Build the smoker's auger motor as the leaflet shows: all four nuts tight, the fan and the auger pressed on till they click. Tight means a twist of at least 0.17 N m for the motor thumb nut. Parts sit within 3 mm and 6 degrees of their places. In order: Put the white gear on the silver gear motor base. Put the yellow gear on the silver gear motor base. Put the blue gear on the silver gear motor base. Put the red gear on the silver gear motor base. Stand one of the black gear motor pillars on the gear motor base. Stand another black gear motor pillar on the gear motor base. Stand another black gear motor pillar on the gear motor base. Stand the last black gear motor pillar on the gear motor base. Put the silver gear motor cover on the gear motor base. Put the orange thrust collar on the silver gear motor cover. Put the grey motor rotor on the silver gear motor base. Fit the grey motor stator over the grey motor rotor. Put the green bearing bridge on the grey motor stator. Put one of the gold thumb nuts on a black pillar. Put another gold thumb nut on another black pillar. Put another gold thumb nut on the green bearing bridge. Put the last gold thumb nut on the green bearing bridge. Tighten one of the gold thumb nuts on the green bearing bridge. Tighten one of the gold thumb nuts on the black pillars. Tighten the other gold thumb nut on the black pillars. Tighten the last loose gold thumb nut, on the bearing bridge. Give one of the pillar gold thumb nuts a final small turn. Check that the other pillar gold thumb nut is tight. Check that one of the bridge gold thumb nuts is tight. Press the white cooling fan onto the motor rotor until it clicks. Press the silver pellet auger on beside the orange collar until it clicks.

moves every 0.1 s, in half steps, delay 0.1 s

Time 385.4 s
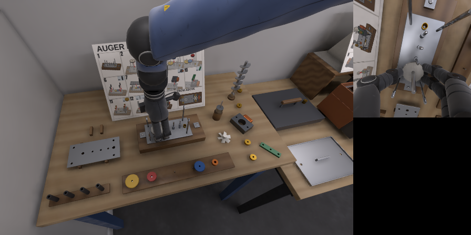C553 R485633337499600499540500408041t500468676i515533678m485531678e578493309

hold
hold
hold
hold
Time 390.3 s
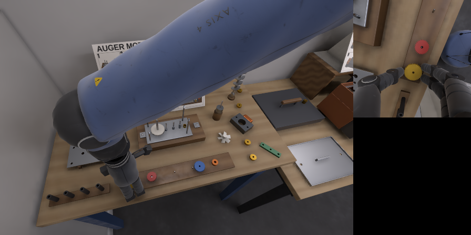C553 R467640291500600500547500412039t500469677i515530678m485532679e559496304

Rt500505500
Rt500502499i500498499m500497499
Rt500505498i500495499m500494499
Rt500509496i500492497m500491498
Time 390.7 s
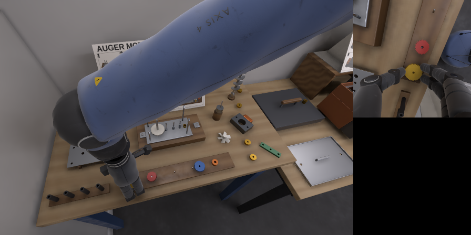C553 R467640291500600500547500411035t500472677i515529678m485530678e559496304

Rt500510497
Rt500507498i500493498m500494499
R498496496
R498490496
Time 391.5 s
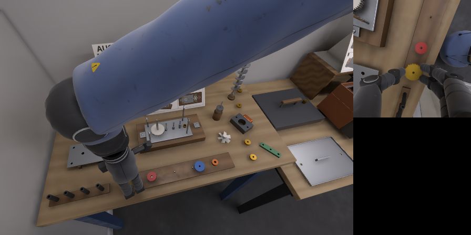C553 R468634292500600501547501412033t500473676i515528678m485528678e560493304

R585436571t500508498
R589448585t500509497i500492498m500493498
R580462598t500510497i500491498m500492498e582476511
R566472606t500509497i500492498m500493498
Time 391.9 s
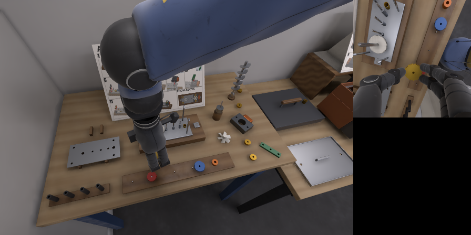C553 R486621309499600500547501411032t500473676i515528678m485528678e580483307

R543482614t500508498i500493499m500494499
R522490615
R499496590t500509497i500492498m500493498
R487500559t500510497i500491498m500492498e471510498
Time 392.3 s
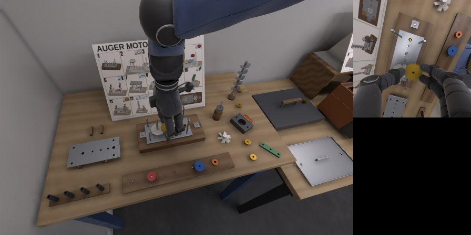C553 R495619334500600500547500411032t500473676i515528678m485528678e590481308

R488500527t500511497i500491497
Rt500509497i500492497m500493498
Rt500508498i500493498m500494499
Rt500507498i500494499m500495499
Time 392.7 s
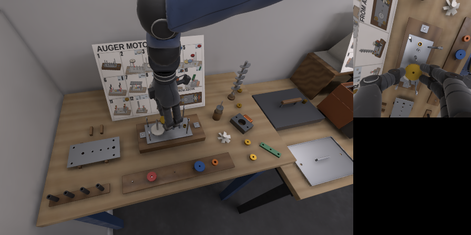C553 R493619340500600500547500411032t500473676i515528678m485528678e587482308

hold
R497502497
R496504495
R498506496
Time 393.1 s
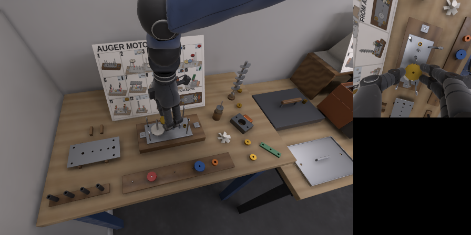C553 R493620340500600500547500411033t500473676i515528678m485528678e587482308

R500508496
R500508496e499524507
R498508496e501526508
R499506498e499522507
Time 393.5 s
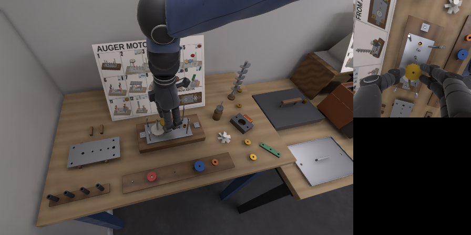C553 R493622339500600500547500412033t500473676i515528678m485528678e587484309

R499502498
hold
hold
hold
hold
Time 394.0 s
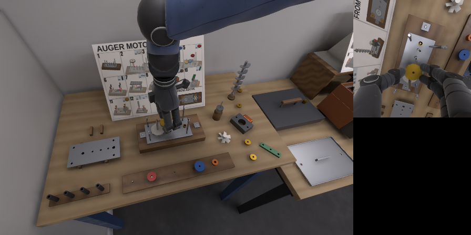C553 R493623339500600501547500411033t500473676i515528678m485528678e587486309

hold
R502496499
hold
hold
R498514496
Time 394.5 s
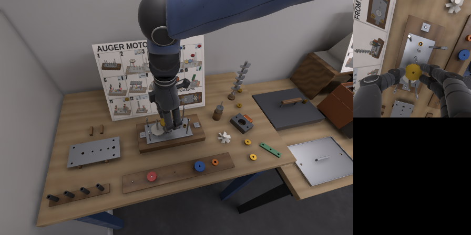C553 R493623339500600500547500411033t500473676i515528678m485528678e587486309

R499528498
R501536497
R499532498
R501520497
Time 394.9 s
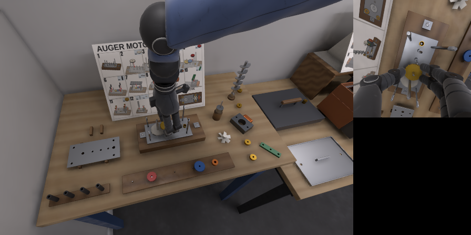C553 R493629339500600500547500411033t500473676i515528678m485528678e586490310

hold
Ri500493498m500494498
Rt500509498i500492498m500493498
R499498498t500507498i500493498m500494498
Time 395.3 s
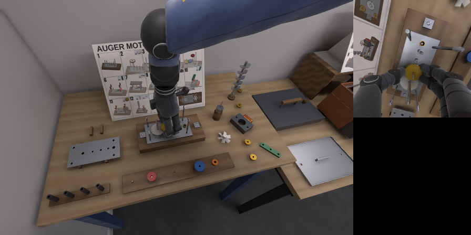C553 R493631339500600500547500411032t500473676i515528678m485528678e586492310

Rt500502500i500498500m500498500
Rt500499500i500501500m500501500
Rt500498500i500503500m500502500
Rt500497500i500504500m500504500
Rt500496500i500504500m500504500
R498496496t500495500i500504500m500505500
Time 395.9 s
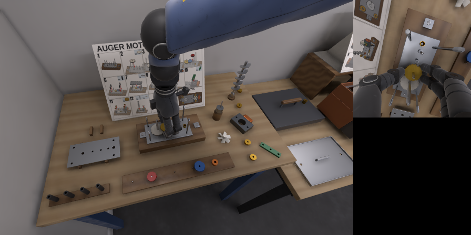C553 R493631340500600500546500411037t500471677i515530678m485531678e586492310

Rt500496500i500502500m500502500
hold
Rm500499500
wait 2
R499494498
R501478497
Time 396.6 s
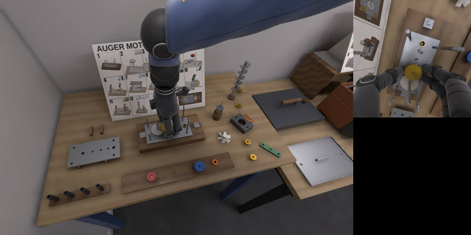C553 R493631339500600501547500411046t500465677i515533678m485534678e586492310

R506460493
R529444472
R553438447500498500500e564454495
R569448425e574456495
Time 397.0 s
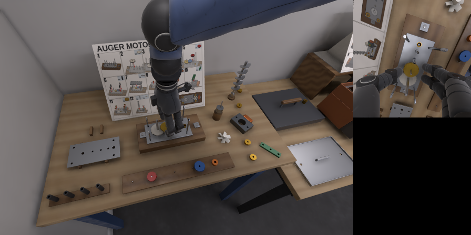C553 R496624337500600501546501411046t500465677i515533678m485534678e591487310

R576468411499496498500e575472497
R576490406e572488500
R574510407497498499500e566500501
R567536415497498499500
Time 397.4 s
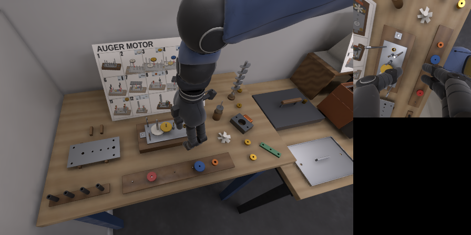C553 R512617320500600502549502413046t500465677i515533678m485534678e608479309

R557556428
R535556456
R515544480
R503524492499498498500
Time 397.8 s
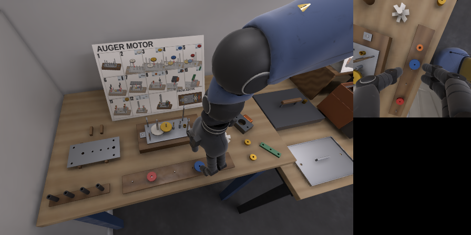C553 R523627305500600501549501413046t500465677i515533678m485534678e616484310

R500506496
hold
hold
R499516498t500502499i500498499m500499500
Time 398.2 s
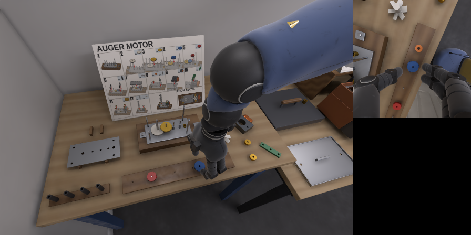C553 R524630305500600501550500413046t500465677i515533678m485534678e616486311

R499534498t500506499i500495499m500496500e494522507
R499542498t500502500i500498500m500499500e493528508
R497536497t500505499i500496499m500496499e493530508
R500526496t500498500i500501500m500500501e496524506
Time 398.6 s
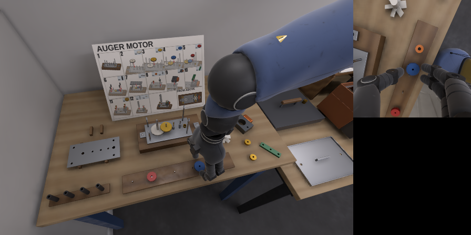C553 R524636305501600500550500413039t500469676i515530678m485531678e614490312

R501512497e502512504
R499502498501500502500t500497501i500502501m500501501e503506501
hold
hold
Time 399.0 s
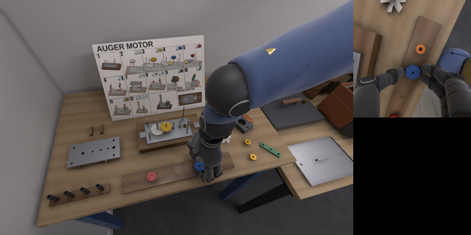C553 R524640305500600500550500413041t500468676i515531678m485531679e613492312

hold
Rt500505500i500495500m500494500
hold
Rt500505500i500495500m500494500
Rt500505500i500495500m500494500
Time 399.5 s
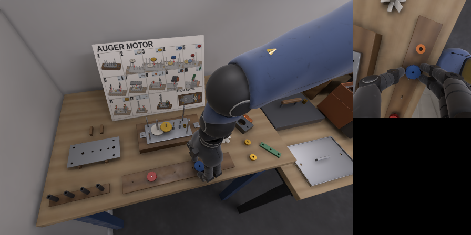C553 R524640305500600501550500413033t500471677i515528678m485527679e613492312

Rt500505500i500495500m500494500
Rt500501500i500495500m500498499
Rt500503499i500498499m500497498
Rt500508497i500496498m500494497
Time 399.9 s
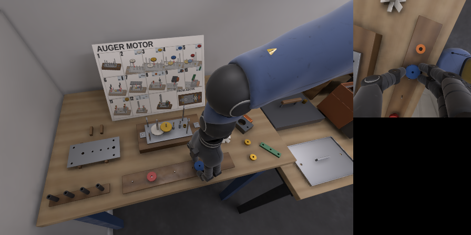C553 R524640305500600501550500413029t500473677i515524679m485524679e613492312

Rt500513495i500493497m500491497
Rt500513495i500492497m500490497
Rt500512496
R500494496
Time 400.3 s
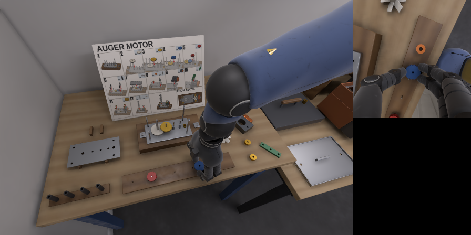C553 R524640305500600501550500413026t500475676i515524678m485523678e613492312

R497484499
R494468505
R478450523
R454436549
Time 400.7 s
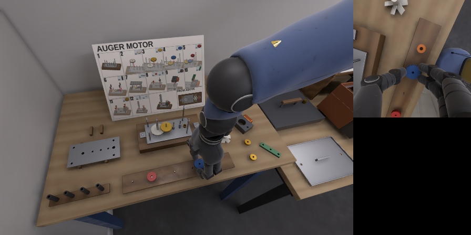C553 R523636306500600501550501413026t500475676i515524677m485523678e614491312

R436434573e459470492
R429438585e446472492
R430448593e438484493
R437460599e438496495
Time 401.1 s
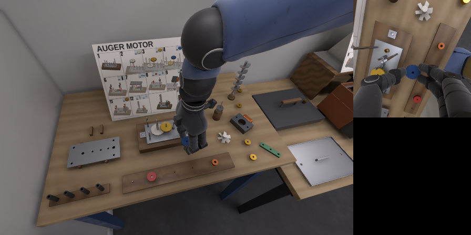C553 R510623323500600500550500413026t500475676i515524677m485523678e606484310

R450474589e448504497
R467488563e462510499
R483496534503502501500
R494498511
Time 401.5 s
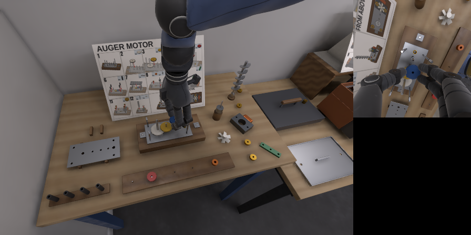C553 R501619340500600500550500413026t500475676i515524677m485523678e595483309

hold
hold
hold
hold
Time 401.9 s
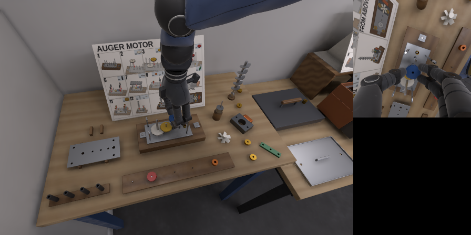C553 R500619341500600500549501413026t500475676i515524677m485523678e594483309

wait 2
R500498496
R500500496
R498504496
R498506496
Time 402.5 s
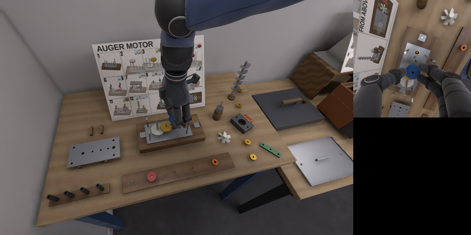C553 R500619341500600501549501413026t500475676i515524677m485523678e595483309

R498508496
R499508498
R501508497
R501508497
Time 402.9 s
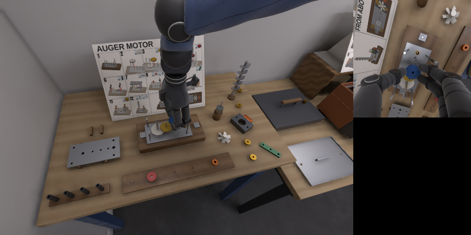C553 R500622341500600500549500413026t500475676i515524677m485523678e594485310

R499508498
R499508498
R498508496
R500510496
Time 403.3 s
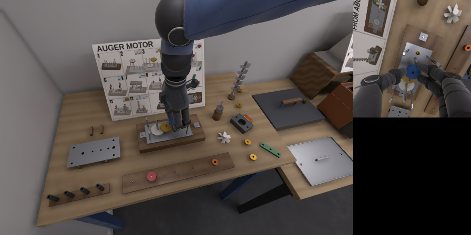C553 R500624341500600500549500413026t500475676i515524677m485523678e594486310

R501510497
R499508498
R499508498
R499510498
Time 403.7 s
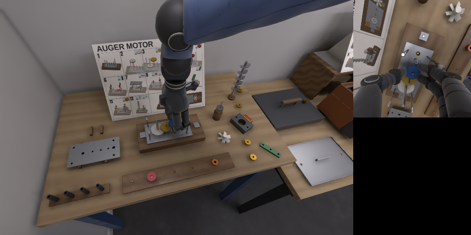C553 R500627341500600500549500413026t500475676i515524677m485523678e593488311

R500508496
R500508496
hold
R499500498
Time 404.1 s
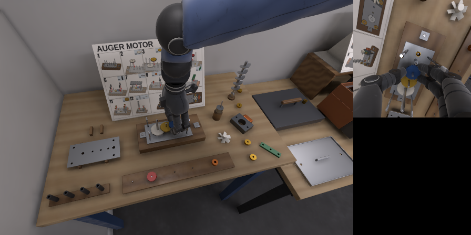C553 R500629341500600501549501413026t500475676i515524677m485523678e593490311

R499498498
hold
hold
hold
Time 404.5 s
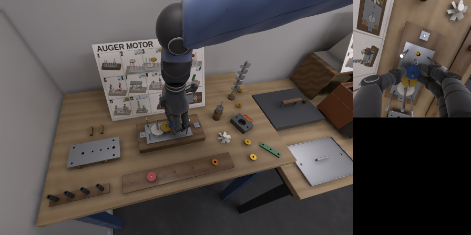C553 R500629341500600501549501413026t500475676i515524677m485523678e593490311

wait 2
Rt500506498i500496499m500495499
Rt500501500i500499500m500499500
Rt500499500i500501500m500501500
Rt500497500i500503500m500503500
Rt500496500i500504500m500504500
Rt500495500i500506500m500506500
Ri500504500m500505500
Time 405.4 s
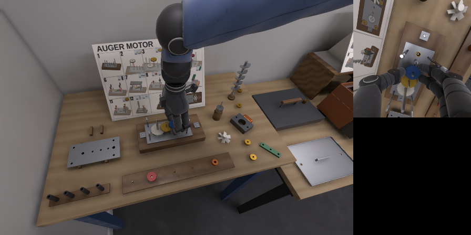C553 R500629341500600500549500413032t500472676i515527678m485526678e593490311

Ri500503500
Rt500499500
hold
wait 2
R498486496
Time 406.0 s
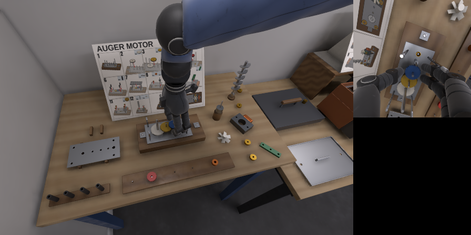C553 R500629341500600501549501413041t500468676i515531678m485531678e593490311

R498466496
R498440490
R493418475
R482426447499506498500
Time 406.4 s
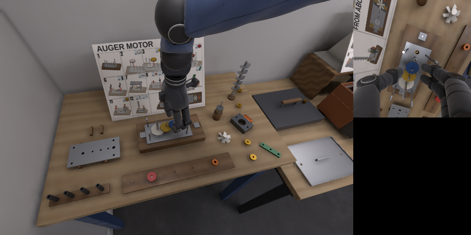C553 R500620340500600501549501413041t500468676i515531678m485531678e595486310

R465466408499512498500e479484492
R455508382499516498500e462508498
R452528375499518498500e457524502
R456540379497520499500e453536504
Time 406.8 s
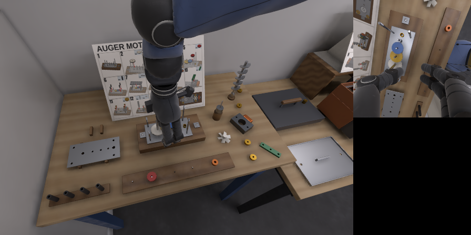C553 R492615320500600501541501409041t500468676i515531678m485531678e591481308

R459552385498518501500e449546503
R464554406498516501500e451546503
R474548437498510501500e460544503
R485534467
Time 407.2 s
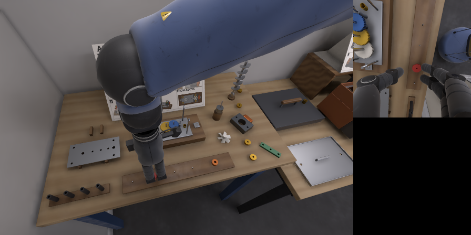C553 R484626298500600500529500404041t500468676i515531678m485531678e581489309

R493516485
hold
R501496497
hold
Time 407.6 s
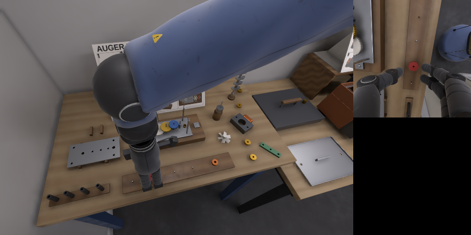C553 R482630296500600500528500404041t500468676i515531678m485531678e578492309

hold
R499516498t500503500i500498500m500497500
R498534496t500502500i500499500m500498500
R500544496t500506499i500496500m500495499
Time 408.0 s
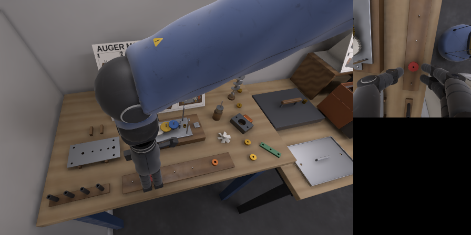C553 R483632296500600500528500404039t500469676i515530678m485530678e578493309

R501540497t500501500i500500501m500499500
R501526497t500505499i500497500m500496499
R499512498t500499500i500499500m500500501
Rt500499501
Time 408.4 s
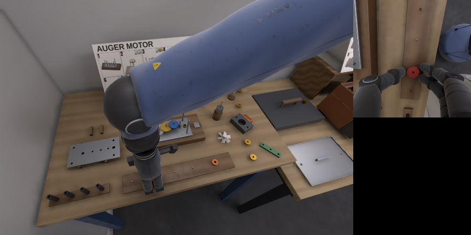C553 R483640295500600499528499404032t500473676i515528678m485527678e576499310

Rm500501500
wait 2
Rt500505500i500495500m500495500
Rt500506500m500496500
Rt500506500m500496500
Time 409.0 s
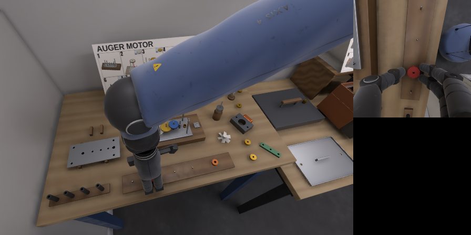C553 R483640296500600500528500404030t500473677i515526678m485526678e576500310

Rt500506500i500495500m500495500
Rt500506500
Rt500500499i500495500m500501500
Rt500505498i500498499m500497499
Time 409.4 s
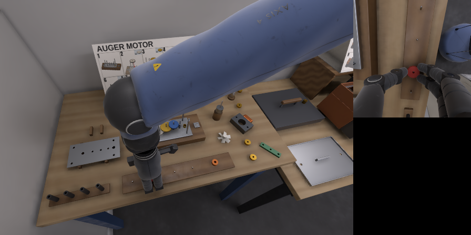C553 R483640296500600500528500404022t500478678i515522678m485523678e576500310

Rt500509496i500495498m500494498
Rm500493498
Ri500494498
hold
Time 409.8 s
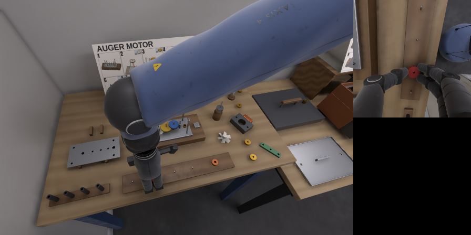C553 R483640296500600500528500404020t500479676i515522678m485522678e576500310

R498496496
R499484498
R499466498
R506442513500496500500e513458494
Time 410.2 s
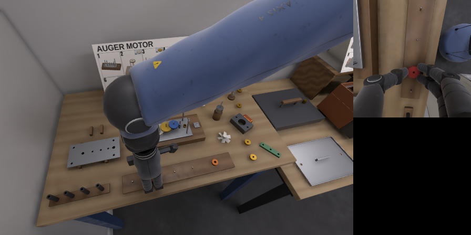C553 R483638296500600500528500404020t500479676i515522678m485522678e576499310

R518420536499488498500e528444494
R529408559500480500500i500493498m500493498e546438495
R536410574500474500500t500509497
R541420585500472500500t500510497i500492497m500492497
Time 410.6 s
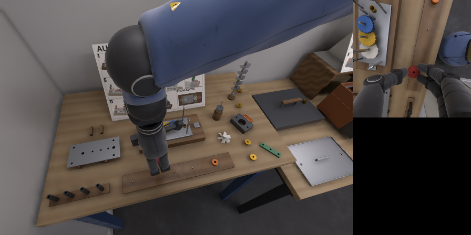C553 R487622305500600500539500408020t500479676i515522678m485522678e583487309

R543432590499470498500t500511496i500491497m500491497
R547446595501470497500
R552460600502470499500e537472494
R550492596502472499500e526492499
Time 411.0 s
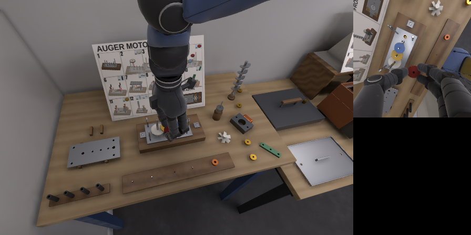C553 R498608326500600500558500419020t500480676i515522678m485522678e595477307

R543530586502476499500e522536514
R530556561500482500500e515566524
R514556531500490500500e504556518
R503536507502496499500e495532509
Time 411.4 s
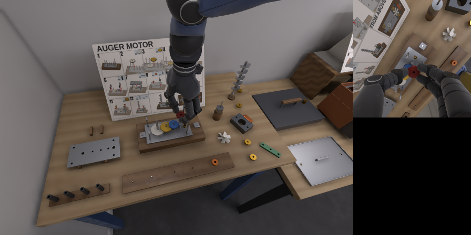C553 R506616342500600499571499429019t500480676i515521678m485522678e600481309

R498512495e495516504
hold
R500498496503500501500
hold
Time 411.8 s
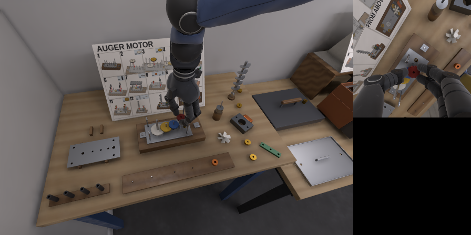C553 R506619343500600500571499430019t500480676i515521678m485522678e600485310

hold
R497498499
R495502498
R497504497
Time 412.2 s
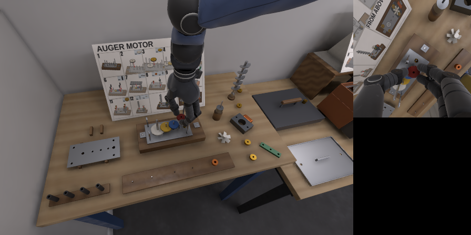C553 R506619343500600500571500430019t500480676i515521678m485522678e600485310

R498506496
R498508496
R498510496
R499508498
